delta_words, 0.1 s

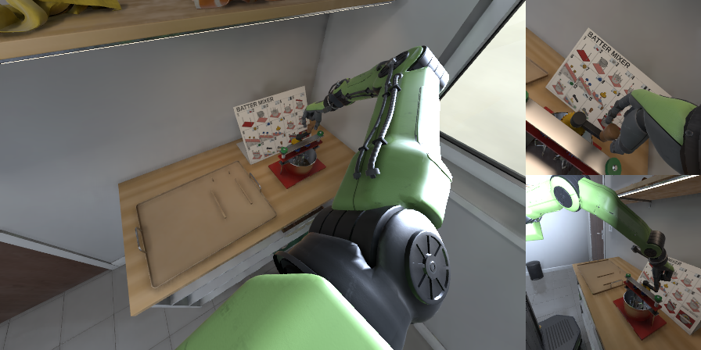R 218 503 666, 2 100 -1, -58 2 81, 13, tips 1 27 125, 28 65 125, 7 45 70, -10 41 62. Base. Head -41 53. Camera 725, 0 80 61, 100 0 0

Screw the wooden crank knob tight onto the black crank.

R right 0 tipaway 0 close 13t501512499i500490498m500500499r500500500 B500500500 E500500
